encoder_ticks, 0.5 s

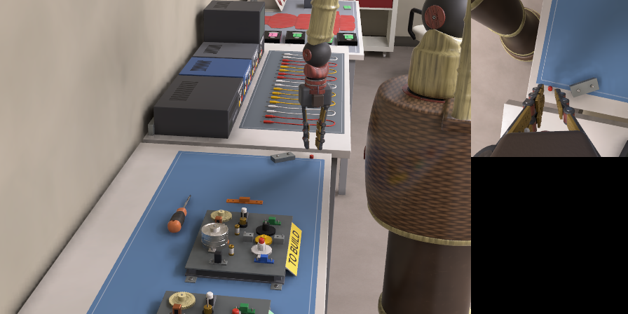R joints 30 23 53 96 3 10 -149, 394 -212 55, -1 1 -100, 90 44 0, 24. Torso joints 433. Base. Camera -22 1661 847, 31 -86 -41, -94 -34 0
2395,2309,2646,3135,2078,2157,350,24,433,0,0,2048

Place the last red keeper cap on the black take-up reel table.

2393,2326,2653,3122,2052,2138,378,24,433,0,0,2048
